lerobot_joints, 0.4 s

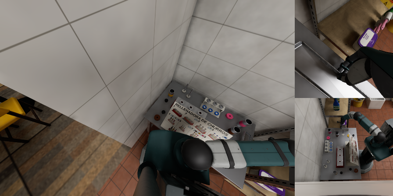R joints 76 79 59 34 38, 243 -595 35, 27 44 -86, -30 -81 -51, 0, tips 15 40 124, 23 54 125, 6 54 125. Torso joints 755. Base. Camera 5 188 931, 49 12 -86, 24 -97 0
{"j1.pos": 75.9, "j2.pos": 78.6, "j3.pos": 59.4, "j4.pos": 33.8, "j5.pos": 37.9, "grip.pos": 0, "thumb_x.pos": 15.2, "thumb_y.pos": 39.9, "thumb_z.pos": 123.5, "index_x.pos": 22.8, "index_y.pos": 53.8, "index_z.pos": 124.8, "middle_x.pos": 6.0, "middle_y.pos": 53.7, "middle_z.pos": 124.8, "t1.pos": 755.2, "forward.pos": 0.0, "left.pos": 0.0, "turn_left.pos": 0.0}

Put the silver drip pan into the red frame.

{"j1.pos": 75.5, "j2.pos": 66.7, "j3.pos": 67.4, "j4.pos": 38.0, "j5.pos": 37.8, "grip.pos": 0, "thumb_x.pos": 17.2, "thumb_y.pos": 56.8, "thumb_z.pos": 117.5, "index_x.pos": 21.2, "index_y.pos": 44.9, "index_z.pos": 121.0, "middle_x.pos": 5.0, "middle_y.pos": 44.7, "middle_z.pos": 120.8, "t1.pos": 755.2, "forward.pos": 0.1, "left.pos": 0.0, "turn_left.pos": 0.0}
